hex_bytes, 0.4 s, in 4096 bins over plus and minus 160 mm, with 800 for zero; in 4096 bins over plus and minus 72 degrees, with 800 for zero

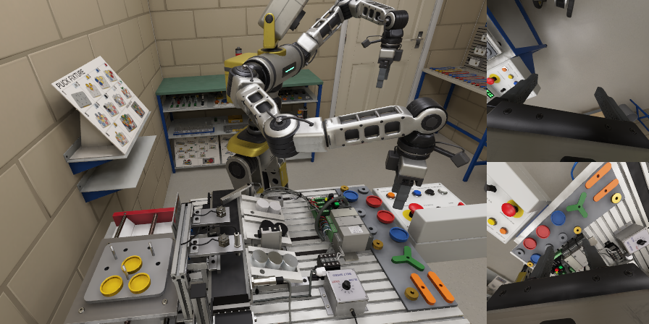R 357 441 528, -1 100 1, -37 0 -93, 54. L 526 323 1083, 0 100 0, 53 0 85, 110. Base. Camera 1485, -2 53 85, 100 4 0

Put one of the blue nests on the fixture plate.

94F70DBC27FD809855826800800800800800800000800800800
